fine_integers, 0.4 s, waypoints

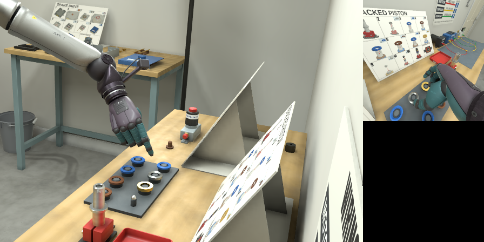R 584 -213 118, 41 -29 -87, -55 -84 2, 44, tips 15 6 124, 15 87 125, 6 43 74, -10 40 66, -22 40 59. Base. Camera -58 -939 536, 68 65 -34, 71 -70 8
58418,-21267,11787,27675,-8193,7370,4405,1482,629,12432,1486,8728,12528,615,4339,7429,-1005,4005,6629,-2179,3953,5935,0,0,0

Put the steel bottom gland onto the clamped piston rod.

60500,-21295,5225,25429,-11425,7567,4389,1516,646,12489,1549,8758,12573,614,4347,7393,-1014,3978,6647,-2159,3951,5937,-1,4,0
